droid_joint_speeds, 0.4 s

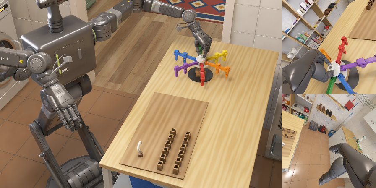R joints -14 135 31 114 106 -55 49, 430 -257 378, 0 0 -100, 100 0 0, 96, tips 15 -12 123, 21 106 124, 4 106 125, -13 107 122, -28 104 102. L joints 91 111 -99 84 112 -47 -38, 282 676 135, 4 3 -100, -100 2 -4, 7, tips 16 -31 123, 16 -61 125, 7 -45 63, -11 -43 56, -22 -42 51. Torso joints 374. Base. Camera 1416 -774 1352, -58 51 -63, 68 73 -3

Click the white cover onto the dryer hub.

[-0.02, 0.01, 0.01, -0.01, 0.00, 0.00, 0.00, 0.00, 0.000, 0.000, 0.000, 0.000, 0.000, 0.000, 0.000, 0.000, 0.000, 0.000, 0.000, 0.000, 0.000, 0.000, 0.000, 0.01, -0.04, -0.13, -0.04, 0.06, 0.11, -0.06, 1.00, 0.000, 0.000, 0.000, 0.000, 0.000, 0.000, 0.000, 0.000, 0.000, 0.000, 0.000, 0.000, 0.000, 0.000, 0.000, 0.000, 0.000, 0.000, 0.002]
